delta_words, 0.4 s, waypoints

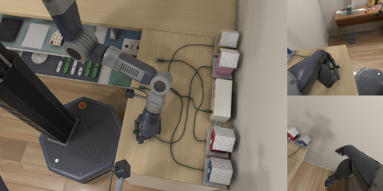R 3 639 -52, 0 100 0, 94 0 -33, 96, tips 15 -12 123, 21 106 124, 4 106 125, -13 107 122, -28 104 102. L -51 946 246, -44 90 -1, -12 -5 99, 1, tips 18 -34 106, 19 -56 108, 7 -43 67, -9 -40 60, -21 -40 54. Base. Camera 971, -2 92 39, 100 3 0

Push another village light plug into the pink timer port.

R right 0 tipaway 0 L right 45 up 13 away 34 tipaway 5 ccw 39 tipleft 2 close 1t500494497i501507496m500499497r500498497l500499498 B500500500
